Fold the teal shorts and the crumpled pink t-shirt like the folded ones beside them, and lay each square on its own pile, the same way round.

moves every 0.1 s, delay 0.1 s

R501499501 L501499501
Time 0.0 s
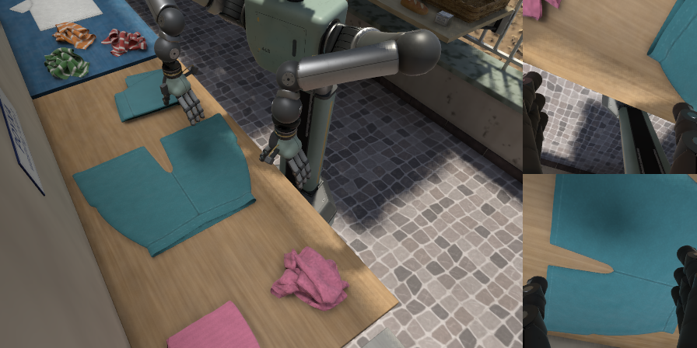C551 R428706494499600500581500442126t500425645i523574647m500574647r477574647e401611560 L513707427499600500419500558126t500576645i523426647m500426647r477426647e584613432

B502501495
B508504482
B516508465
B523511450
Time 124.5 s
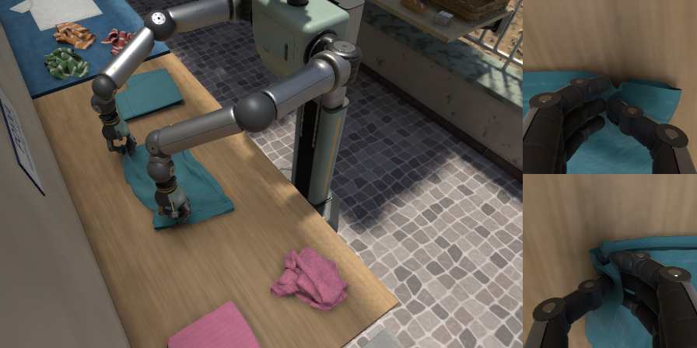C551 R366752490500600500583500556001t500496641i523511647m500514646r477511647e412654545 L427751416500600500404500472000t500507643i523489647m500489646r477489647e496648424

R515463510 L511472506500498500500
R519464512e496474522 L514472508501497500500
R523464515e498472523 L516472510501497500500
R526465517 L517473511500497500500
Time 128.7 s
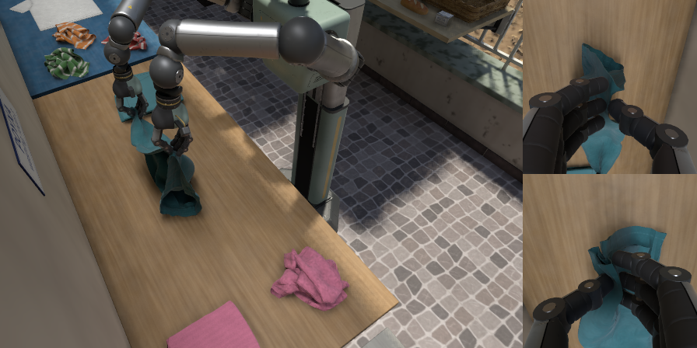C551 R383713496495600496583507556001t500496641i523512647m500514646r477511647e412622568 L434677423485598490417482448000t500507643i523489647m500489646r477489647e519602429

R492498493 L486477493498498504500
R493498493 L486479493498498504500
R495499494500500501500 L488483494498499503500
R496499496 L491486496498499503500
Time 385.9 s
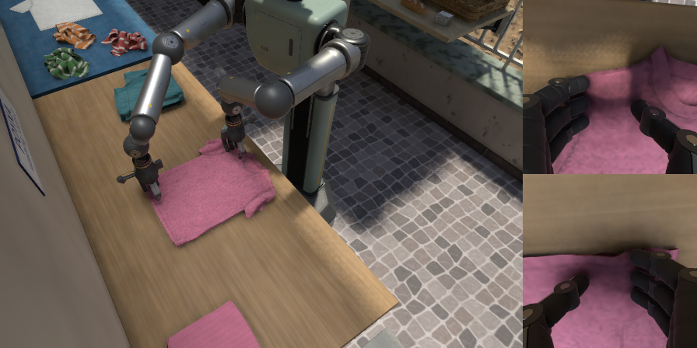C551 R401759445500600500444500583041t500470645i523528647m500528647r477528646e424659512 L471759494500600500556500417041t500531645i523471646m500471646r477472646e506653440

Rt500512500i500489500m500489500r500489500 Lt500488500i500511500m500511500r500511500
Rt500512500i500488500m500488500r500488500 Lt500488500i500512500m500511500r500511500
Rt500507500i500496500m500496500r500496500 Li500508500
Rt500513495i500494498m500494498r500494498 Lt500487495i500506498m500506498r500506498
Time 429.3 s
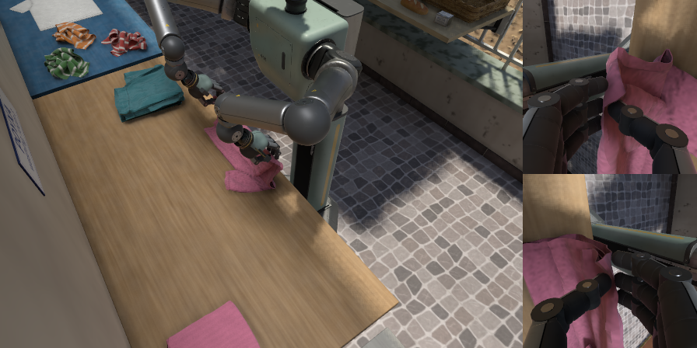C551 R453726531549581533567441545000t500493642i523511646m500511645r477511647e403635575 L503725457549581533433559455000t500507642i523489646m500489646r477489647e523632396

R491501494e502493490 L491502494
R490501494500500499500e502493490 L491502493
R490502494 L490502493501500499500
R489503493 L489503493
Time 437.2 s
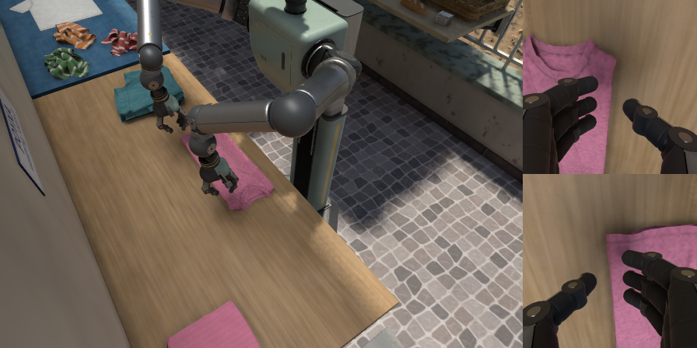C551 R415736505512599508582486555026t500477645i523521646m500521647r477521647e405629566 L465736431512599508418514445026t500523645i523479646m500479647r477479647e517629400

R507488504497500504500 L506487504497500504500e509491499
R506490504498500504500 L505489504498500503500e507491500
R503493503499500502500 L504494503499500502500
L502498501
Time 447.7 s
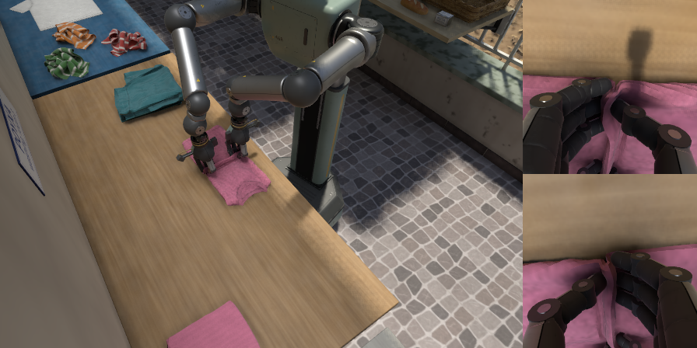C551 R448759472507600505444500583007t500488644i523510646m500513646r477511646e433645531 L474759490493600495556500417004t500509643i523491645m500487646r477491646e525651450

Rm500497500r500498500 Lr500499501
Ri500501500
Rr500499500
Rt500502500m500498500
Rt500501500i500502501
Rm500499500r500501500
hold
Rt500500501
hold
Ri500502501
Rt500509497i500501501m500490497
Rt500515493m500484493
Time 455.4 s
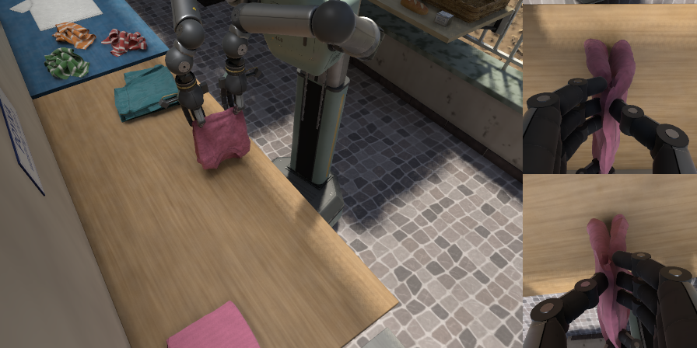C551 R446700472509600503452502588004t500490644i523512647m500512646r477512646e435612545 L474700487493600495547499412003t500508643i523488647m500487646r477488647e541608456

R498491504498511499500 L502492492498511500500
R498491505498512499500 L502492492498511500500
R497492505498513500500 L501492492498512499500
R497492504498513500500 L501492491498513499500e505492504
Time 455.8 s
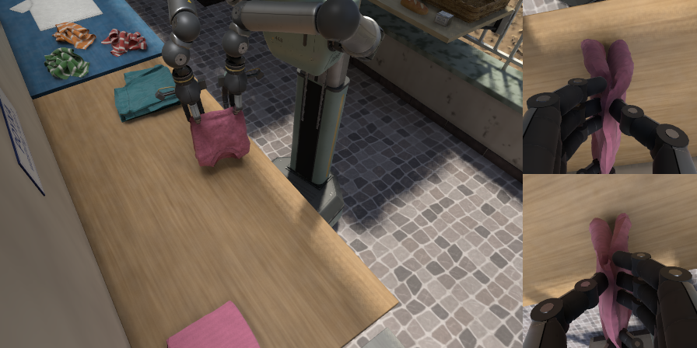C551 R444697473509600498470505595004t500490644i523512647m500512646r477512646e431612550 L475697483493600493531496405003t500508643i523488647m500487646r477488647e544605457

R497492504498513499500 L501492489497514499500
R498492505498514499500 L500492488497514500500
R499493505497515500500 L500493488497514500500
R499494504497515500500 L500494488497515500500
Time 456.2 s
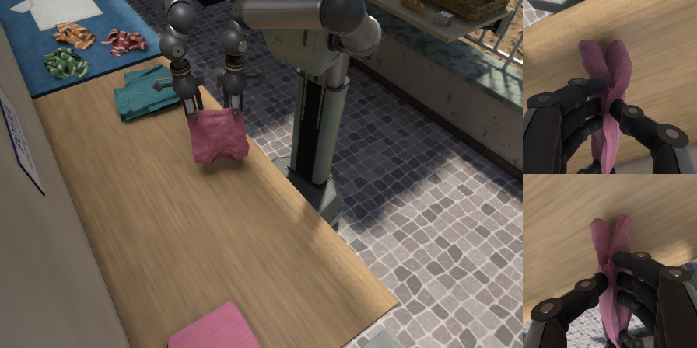C551 R443693475509599493490508599004t500490644i523512647m500512646r477512646e427612556 L475694478492599491510492401003t500508643i523488647m500487646r477488647e547602458

R499494504497514500500 L499494488497515500500
R500495505497515500500 L498494488497515500500
R500495505497515500500 L498495488496515500500
R500495504497515500500 L498495488496515501500
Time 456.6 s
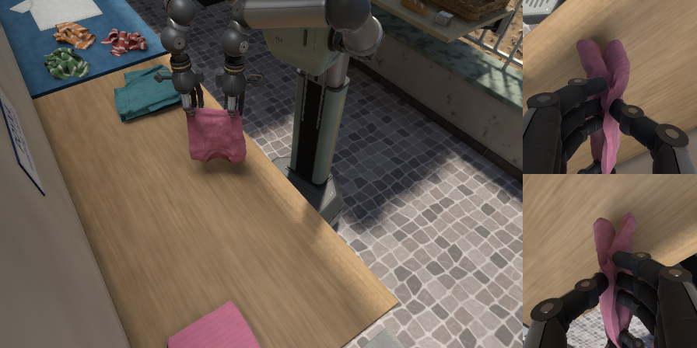C551 R442691476507599486513513598004t500491644i523512647m500512646r477512646e423613561 L474692472490599489487487402003t500507643i523488647m500487646r477488647e549601458

R501496503497515501500e498498507 L497496487497515501500
R502496503497514501500e501493507 L497496487497514501500
R502496502497513501500e503491507 L497496488497513502500
R502496503497513502500e502494505 L497496489497513502500
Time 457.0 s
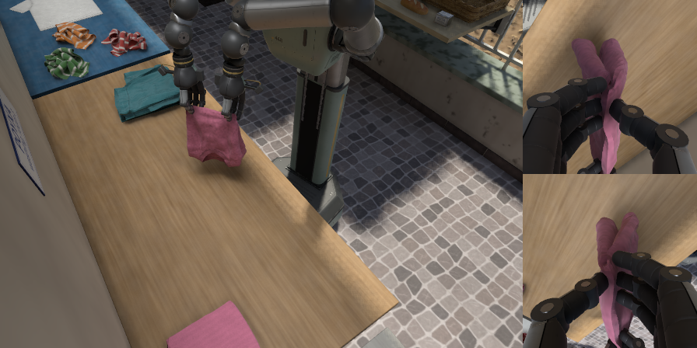C551 R442690477502598480534518592004t500491644i523512647m500512646r477512646e423611564 L472690466486598486466482408003t500507643i523488647m500487646r477488647e552600457

R502497503497513502500e500498502 L496497490497513501500
R502497502497512501500 L495497490497512502500
R502498501497511501500 L496498490497511502500
R503499501498510502500 L497499491497510502500
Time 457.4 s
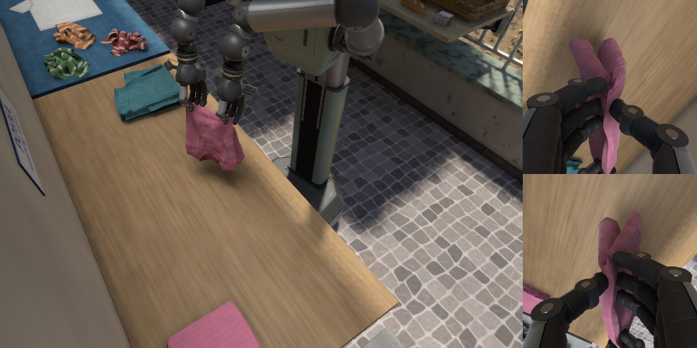C551 R442689478496597476550523584004t500491644i523512647m500512646r477512646e423610566 L470689461481597485450477416003t500507643i523488647m500487646r477488647e554600457

R503499501498509502500 L497499493498509502500
R503498501498509501500 L497499494498508501500
R502498501498508501500 L497499494498508501500e501499501
R502499501499506501500 L498499496498507501500
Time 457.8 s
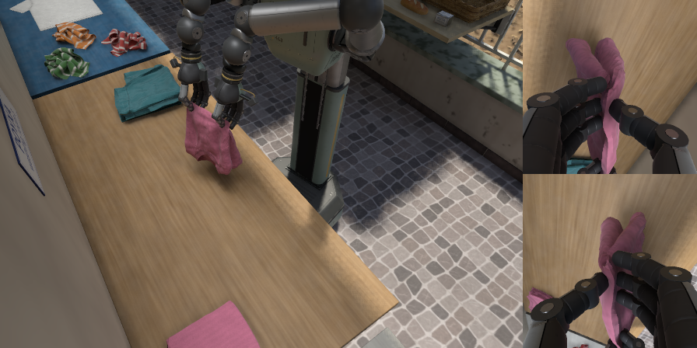C551 R443689478491596474559526576004t500491644i523512647m500512646r477512646e423610566 L468689458477596485441474424003t500507643i523488647m500487646r477488647e555600456

R502499501499503501500 L499498498
hold
hold
hold
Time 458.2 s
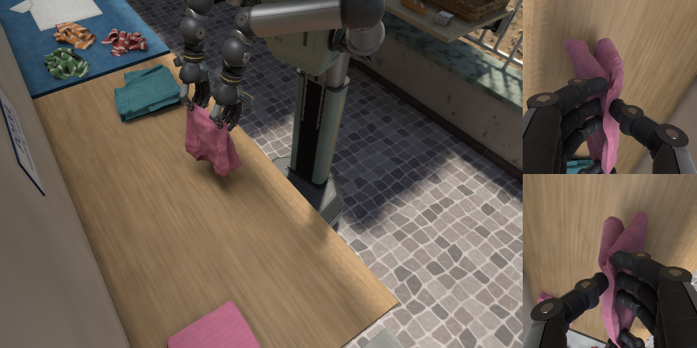C551 R443688478489596473563528572004t500491644i523512647m500512646r477512646e424609565 L467689457476596485437472428003t500507643i523488647m500487646r477488647e556600456

hold
B502504499
B505510498
R501500499 B508518497
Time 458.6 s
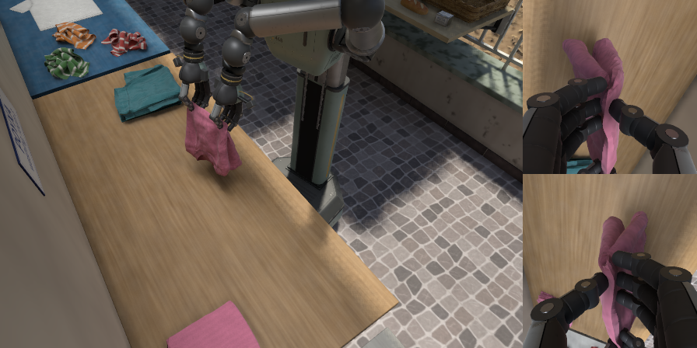C551 R443688478489596473563528572004t500491644i523512647m500512646r477512646e424609565 L467689457476596485437472428003t500507643i523488647m500487646r477488647e556600456

B511525497
B515532496
B518539494
B521545493
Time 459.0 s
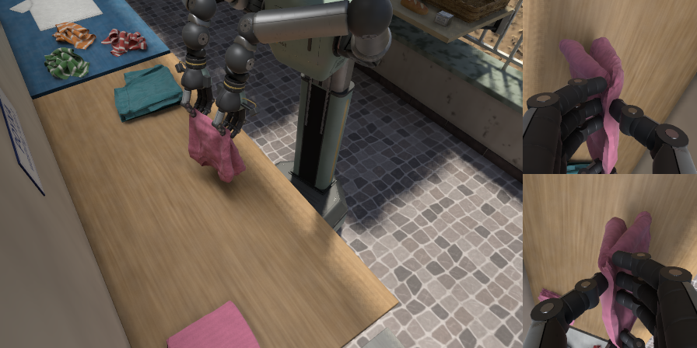C551 R447689468489596473564528572004t500491644i523512647m500512646r477512646e428609555 L470689447476596485436472428003t500507643i523488647m500487646r477488647e560600445

B523549492
B525553492
B526557491
B528560491
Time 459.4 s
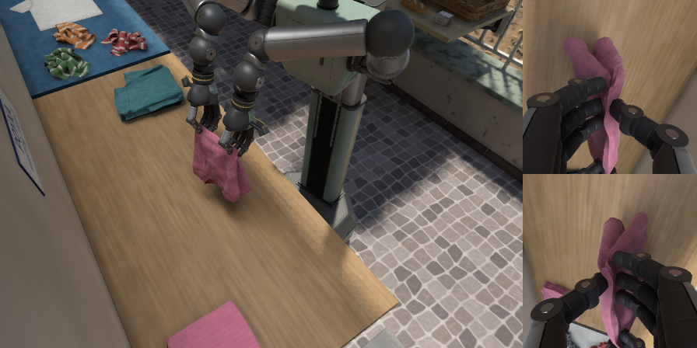C551 R453689449488596473566528570004t500491644i523512647m500512646r477512646e437610537 L477689427475596485434472430003t500507643i523488647m500487646r477488647e566600424

B529562490
B530564490
B530565490
B530564490
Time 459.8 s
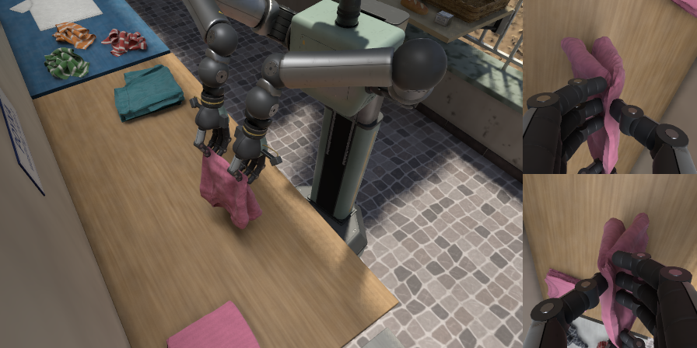C551 R463689421487596474568528568004t500491644i523512647m500512646r477512646e451609506 L486689399475596486432472432003t500507643i523488647m500487646r477488647e575600388

B530563490
B528559491
B526556492
B524552492
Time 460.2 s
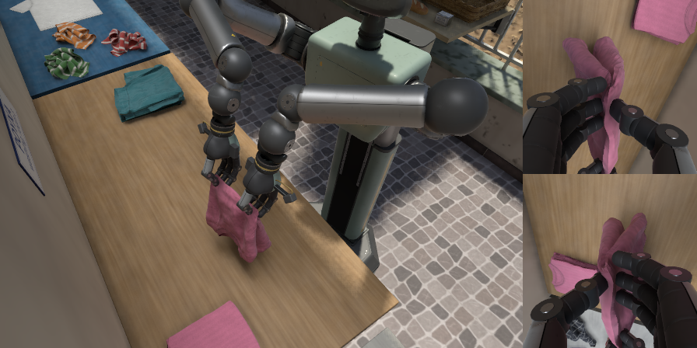C551 R470689398486596474570528566004t500491644i523512647m500512646r477512646e458609488 L492689375474596487430472434003t500507643i523488647m500487646r477488647e580600367

B523549492
B521544493
B517538494
B514531495
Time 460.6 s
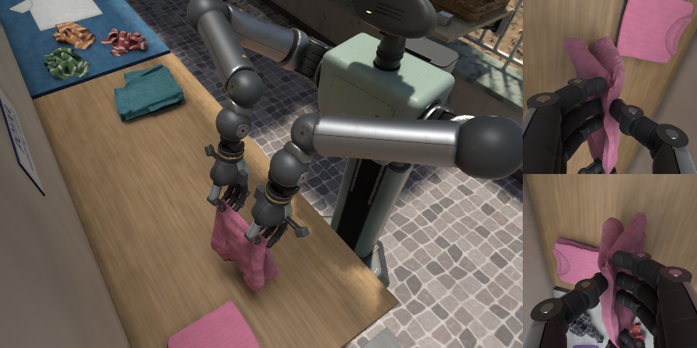C551 R475688379486596475571528565004t500491644i523512647m500512646r477512646e466609468 L497689355474596488429472436003t500507643i523488647m500487646r477488647e585600345

B511524496
B508517498
B504510499
hold
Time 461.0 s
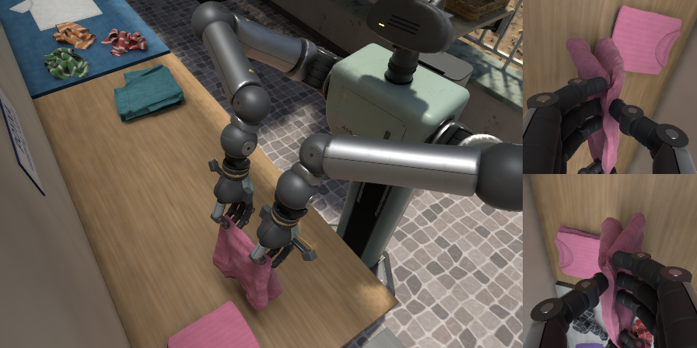C551 R478689368485596475572528564004t500491644i523512647m500512646r477512646e470609458 L499689344474596488428472436003t500507643i523488647m500487646r477488647e587599333

hold
hold
hold
hold
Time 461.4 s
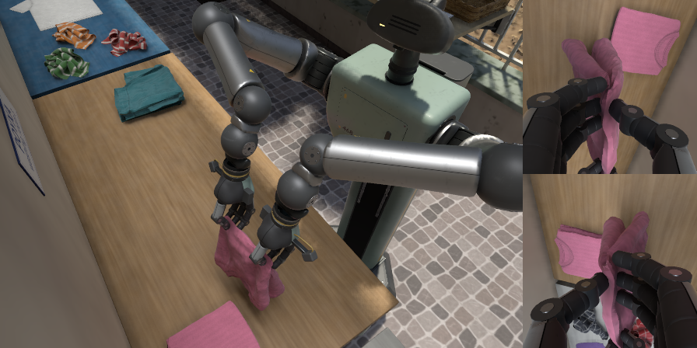C551 R478688368485596475572528564004t500491644i523512647m500512646r477512646e470609457 L499689344474596488428472437003t500507643i523488647m500487646r477488647e588600332

hold
hold
hold
hold
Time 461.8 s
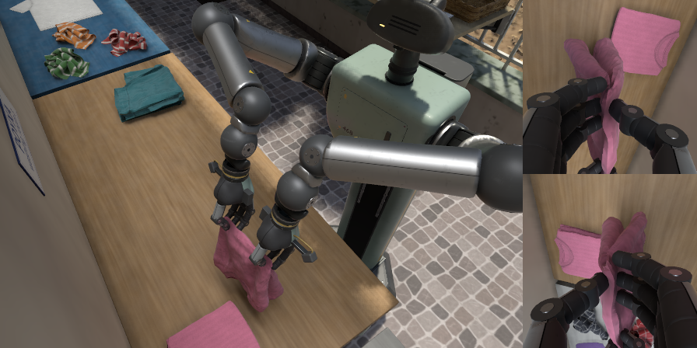C551 R478689368485596475572528564004t500491644i523512647m500512646r477512646e470609457 L499689344474596488428472436003t500507643i523488647m500487646r477488647e588600332

hold
hold
hold
hold
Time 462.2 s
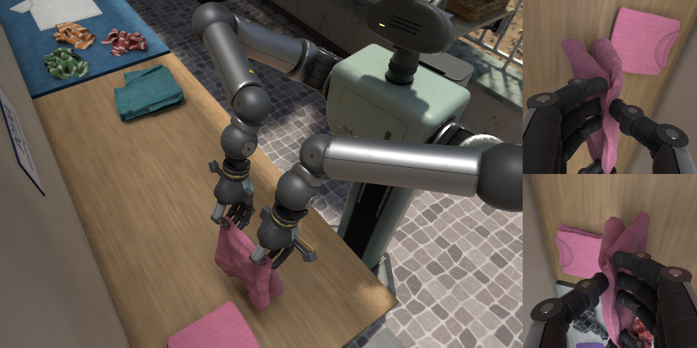C551 R478689368485596475572528564004t500491644i523512647m500512646r477512646e470609457 L499689344474596488428472436003t500507643i523488647m500487646r477488647e588600332

hold
hold
hold
hold
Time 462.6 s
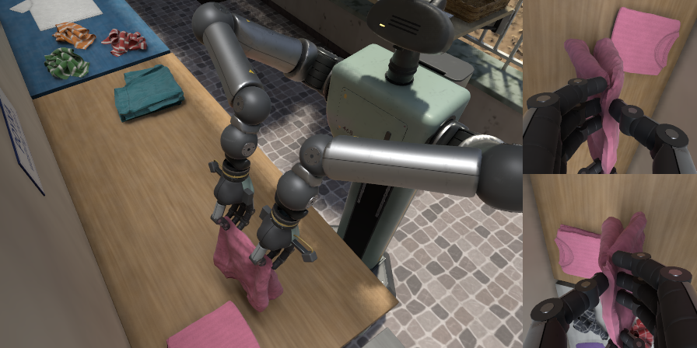C551 R478689368485596475572528564004t500491644i523512647m500512646r477512646e470609457 L499689344474596488428472436003t500507643i523488647m500487646r477488647e588600332

hold
hold
hold
R499499496 L498499496500500501500
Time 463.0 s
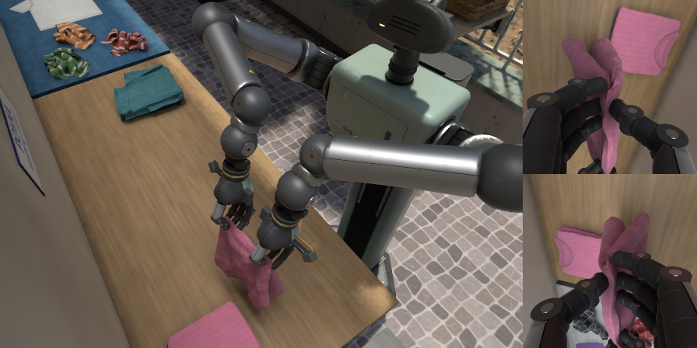C551 R478689368485596475572528564004t500491644i523512647m500512646r477512646e470609457 L499689344474596488428472436003t500507643i523488647m500487646r477488647e588600332

R496500492499501501500 L496499491499500502500
R494500489499501502500 L494499487
R494499487499501502500 L493499486499501502500
R493498485498501502500 L492499486498502502500
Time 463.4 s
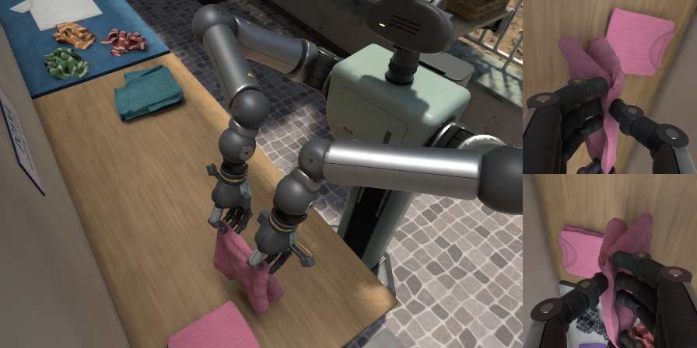C551 R476689364484595474572529563004t500491644i523512647m500512646r477512646e471610453 L497689340472595487428471437003t500507643i523488647m500487646r477488647e587601331

R492499485498501502500 L491499485498502502500
R491499484498501503500 L489499483498501502500
R489499483498502503500 L489499481498501503500
R488499482497502503500 L488499480498501503500
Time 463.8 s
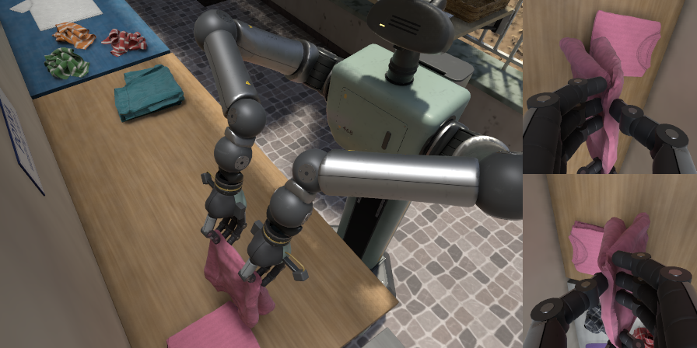C551 R473689357481594472572533561004t500491644i523512647m500512646r477512646e472610449 L493689333470594486428467439003t500507643i523488647m500487646r477488647e587602330

R488499480497502503500 L487499479498502503500
R487499480498502503500 L485499480497502503500e492504501
R486499480498501503500 L485499479497502503500e491504501
R485499480497501503500 L484498478497502503500e490507500
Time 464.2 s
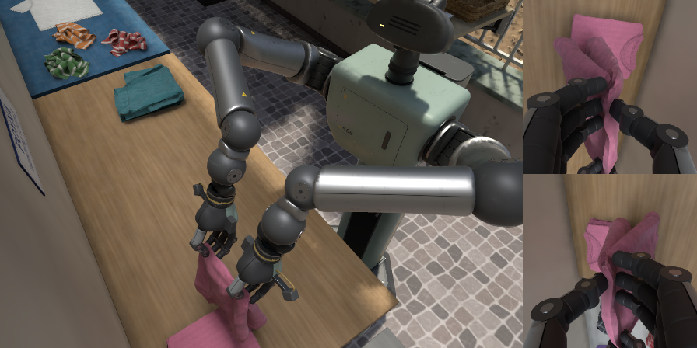C551 R467689348476592470572537558004t500491644i523511647m500512646r477512646e474612443 L487689324465592483428463442003t500507643i523488647m500487645r477488647e585604329

R484499479497502503500 L483499478498501503500e489509499
R484499479497502503500 L482499478498501504500e488509500
R484499479497502504500 L482499478497502504500e488513497
R483499480497501504500 L482499479497502504500e487517495
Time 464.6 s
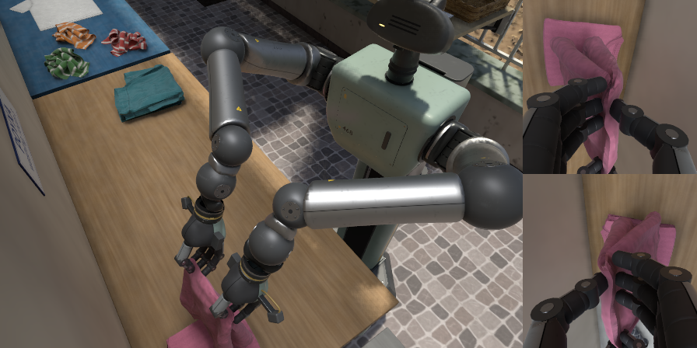C551 R460688339472590467572542555004t500491644i523511647m500512646r477512646e477614436 L479689313461590481428458444003t500507643i523488647m500487645r477488647e581607329

R483499480497501503500 L482499480497501503500e486516497
R482499481497502503500 L481499480497501503500e484514501
R482499482498502504500 L480499481498502504500e484512503
R482500482498502504500 L481500481498502504500m500517492e484512503
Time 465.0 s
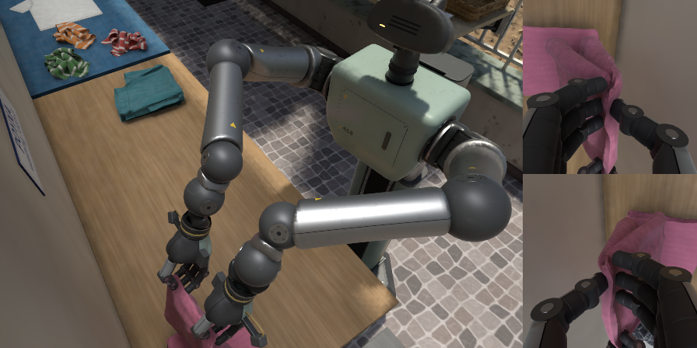C551 R452689329467588465571548552004t500491644i523512647m500512646r477512646e481617429 L471689303457588479429452448003t500508643i523488647m500487645r477488647e576612328

R482500481497501503500 L481500480497502503500e482517502
R482501482497501503500 L481501481497501503500e480522501
R482502484498502503500 L481502483498501503500
R484502485498501503500 L482502485498501503500
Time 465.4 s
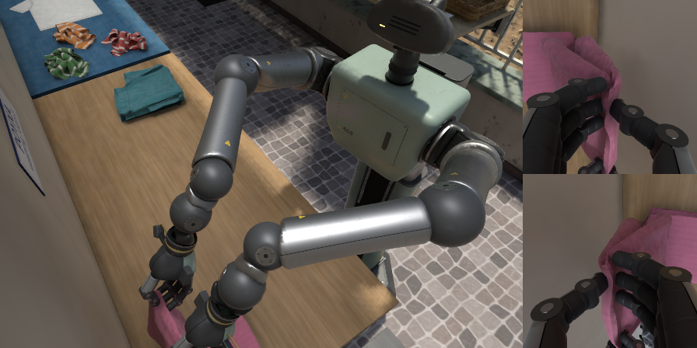C551 R443689320462585463570552549004t500491644i523512647m500512646r477512646e485622421 L462689294452585477430448451003t500508643i523488647m500487645r477488647e570619329

R485503487498501503500 L484502486498501503500
R486503489498501503500 L486502489498501503500
R488503491498501502500 L488503491
R489505494498500502500 L489504493498500502500
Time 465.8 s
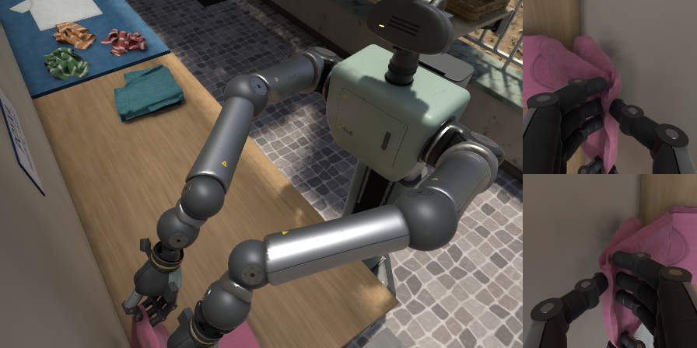C551 R436691313459583462569556547003t500491644i523512647m500512646r477512646e491629413 L454691287449583476431444453003t500508643i523488647m500487645r477488647e563625331

R491506496498500502500 L491506495498500502500
R493508498499500502500 L493507497499500502500
R496508499 L495508498499500502500e489519502
R499505501499500501500 L498505499e491514502
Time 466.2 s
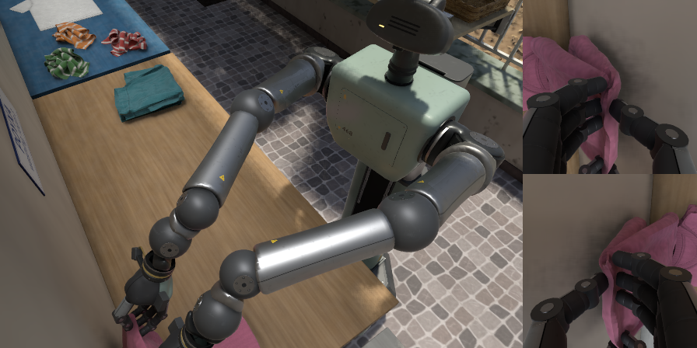C551 R431694310457581460567558545003t500491644i523511647m500512646r477512646e494635408 L450694284447581475433442454003t500508643i523488647m500487645r477488647e559629333

R500501503
hold
hold
hold
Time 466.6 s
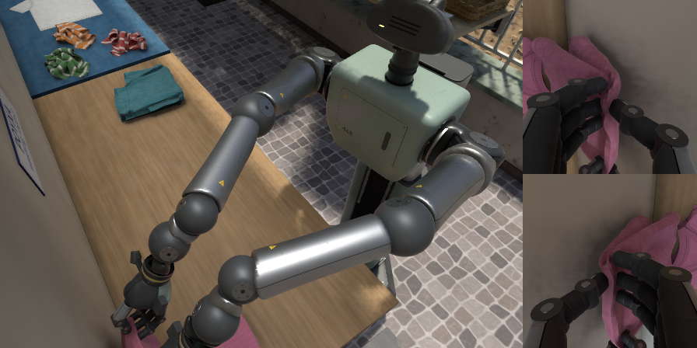C551 R431695309456580460567559545003t500491644i523512647m500512646r477512646e494637408 L449695283446580474433441455003t500508643i523488647m500487645r477488647e558632332

hold
R501500504
R502500506
R502500506
